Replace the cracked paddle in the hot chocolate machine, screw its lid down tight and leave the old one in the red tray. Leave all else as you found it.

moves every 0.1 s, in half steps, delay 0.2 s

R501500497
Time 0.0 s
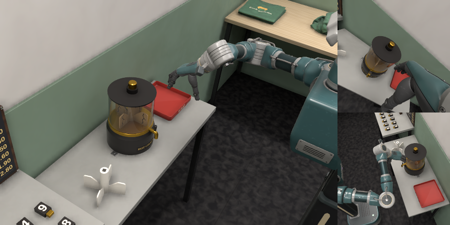C540 R529689510499600500416500554096t515488623i521606624m504606625r487607622l472604602e602667556

hold
R504498498 B501501500
R508498498 B502502500
R511498499 B504504500
R513500500 B505505500
R516500500 B506506500
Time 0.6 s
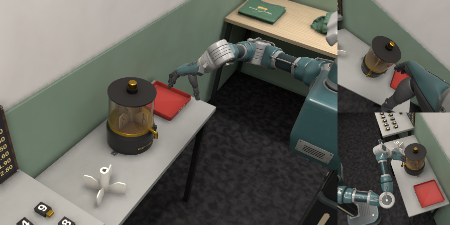C540 R529689510499600500416500554096t515488623i521606624m504606625r487607622l472604602e602667557

R519500501 B506507500
R523498504 B507508500
R525498504 B508508500
R525500504 B509509500
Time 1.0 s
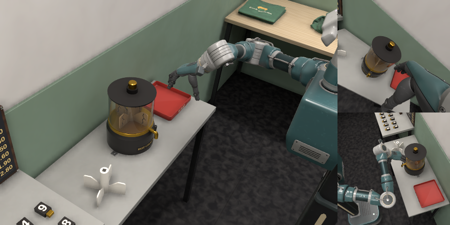C540 R529689510499600500416500554096t515488623i521606624m504606625r487607622l472604602e601668557

R526500506 B510510500
R530500504 B511511500
R531500503 B511512500
R532500505 B512512500
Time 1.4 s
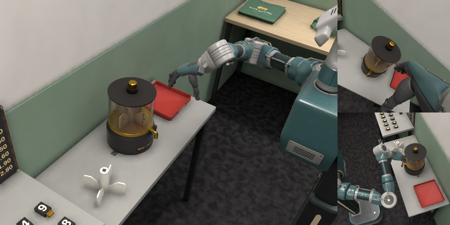C540 R529689510499600500416499554096t515488623i521606624m504606625r487607622l472604602e599668559

R535500506 B512512500
R535498506 B512512500
R536500508 B512513500
R535498506 B513513500
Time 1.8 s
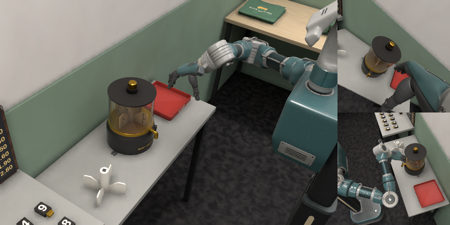C540 R529689510499600500416499554096t515488623i521606624m504606625r487607622l472604602e598668560

R535500506 B513513500
R533500507 B512513500
R535500506 B512513500
R534498504e525506509 B512513500
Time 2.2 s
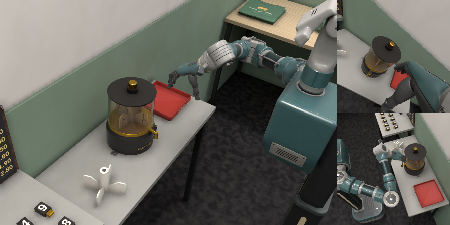C540 R529689510499600500416499554096t515488623i521606624m504606625r487607622l472604602e596668561

R532498505 B512512500
R531500506 B511511500
R528498505 B510510500
R527498503 B509510500
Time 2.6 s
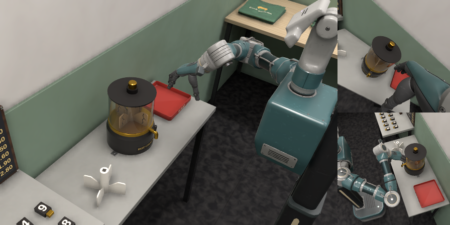C540 R528689510499600500416500554096t515488623i521606624m504606625r487607622l472604602e595669561

R524500503 B509509500
R523500501 B508509500
R520500503 B507507500
R517500502 B506506500
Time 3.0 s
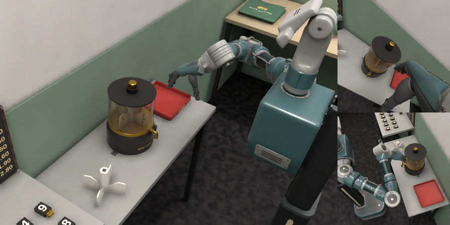C540 R528689510499600500416499554096t515488623i521606624m504606625r487607622l472604602e594669561

R514498501 B505505500
R512498500 B504504499
R508498498 B503503499
R507500496
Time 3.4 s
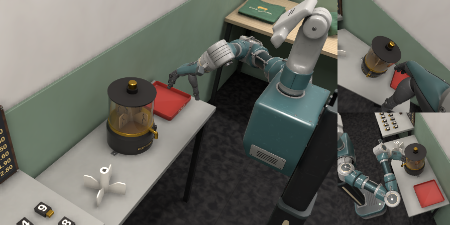C540 R528689510499600500416499554096t515488623i521606624m504606625r487607622l472604602e595668561

R504500498
hold
hold
hold
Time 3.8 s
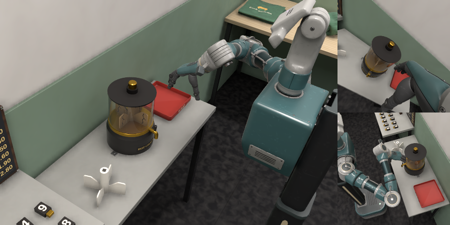C540 R529689510499600500416500554096t515488623i521606624m504606625r487607622l472604602e595668562

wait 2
Ri501500500r500489501l500498501
Ri502500500m501500500r500458494l502476507
Rm502500500r502437467l506446496
Ri502500500m502500500r503449447l507439468
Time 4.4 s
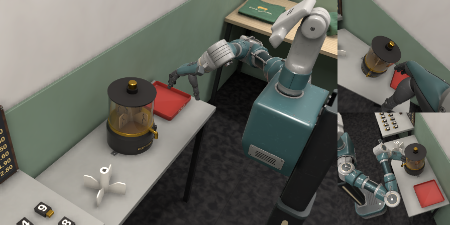C540 R529689510499600500416500554096t515488623i522605624m504606625r487591622l472598605e595668562

Rr502476456l505461455
Rr501496479l501489465
Rl500501483
Ri500498501r500501495
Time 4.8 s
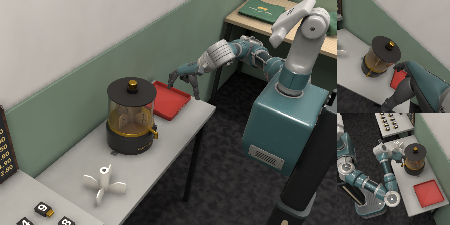C540 R529689510499600500416500554096t515488623i524605624m506606625r490539571l478538566e595668562

R486494499500496500500t500506501i500491501m500494500l501500497e501486502
R462484502502488499500t500511501i500486501m500488500e497468506
R439474506502480499500t500511501i500488500m500488500
R425470509500470500500t500513500i500490499m500488500
